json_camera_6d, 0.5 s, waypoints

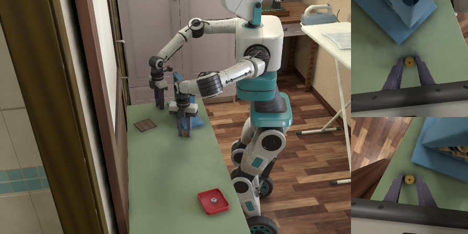R -86 -63 2135, 5 85 53, 50 43 -75, 35. L 45 83 1888, 5 85 53, 96 11 -27, 34. Base. Camera 1081, -5 -85 -53
{"right": {"position": [-0.086, -0.063, 2.135], "rotation": [0.864, -0.304, 0.402, 0.501, 0.432, -0.749], "gripper": 0.035}, "left": {"position": [0.045, 0.083, 1.888], "rotation": [0.284, -0.518, 0.807, 0.957, 0.106, -0.268], "gripper": 0.034}, "base": [0.000, 0.000, 0.000]}

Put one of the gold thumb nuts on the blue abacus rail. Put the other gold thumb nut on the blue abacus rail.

{"right": {"position": [-0.086, -0.063, 2.135], "rotation": [0.863, -0.305, 0.404, 0.503, 0.433, -0.748], "gripper": 0.000}, "left": {"position": [0.045, 0.083, 1.887], "rotation": [0.283, -0.515, 0.809, 0.958, 0.106, -0.268], "gripper": 0.000}, "base": [0.000, 0.000, 0.000]}
